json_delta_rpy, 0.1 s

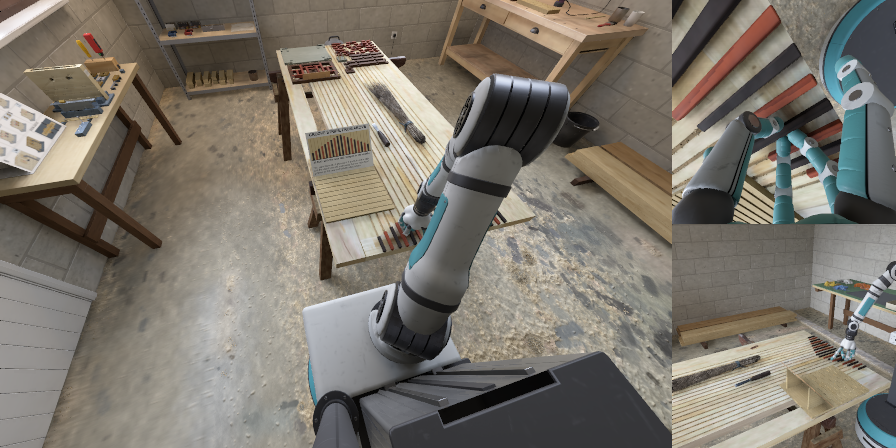R 407 -248 769, 8 -3 -100, 2 100 -3, 10, tips 0 -14 146, 89 -29 145, 8 10 146, -8 10 145, -95 -31 143. Base. Head -15 56. Camera 10 167 1538, 54 -14 -83, -26 -97 0

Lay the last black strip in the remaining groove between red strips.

{"arm": {"position": {"x": 0.3, "y": 2.0, "z": -1.1}, "rotation": {"roll": -0.2, "pitch": 1.0, "yaw": 0.0}, "grip": 0.00}}
